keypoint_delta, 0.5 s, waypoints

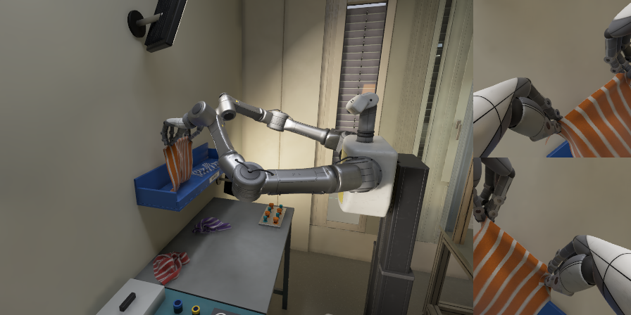R -234 266 1288, -44 89 7, -88 -45 14, 0, tips 19 51 133, 24 66 135, 6 59 136, -11 58 132. L -292 247 1121, -40 89 21, 80 45 -39, 0, tips 17 -44 135, 28 -53 135, 6 -53 135, -11 -51 132. Base. Camera 831, 0 28 96, 100 1 0

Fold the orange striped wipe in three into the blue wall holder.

R521532492514505498513508498t501517492i499492497m499492497 L522531494517508490509507494t502477490i494513494m500506497 B500500500
